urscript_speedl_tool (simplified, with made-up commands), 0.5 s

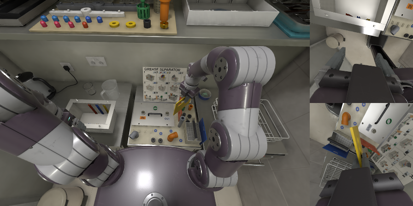R 181 582 413, 1 100 0, -63 0 77, 8. L -391 543 217, 0 100 0, 100 0 -3, 94. Base. Camera 867, 0 83 56, 100 0 0

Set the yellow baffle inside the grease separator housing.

right: speedl(in_tool([0.172, 0.142, -0.013, 0.01, 0.00, -0.69]), a=5)
right: rq_move(255)
left: speedl(in_tool([0.000, -0.001, 0.000, 0.00, 0.00, 0.00]), a=5)
left: rq_move(0)
set_base([0.000, 0.000, 0.000])
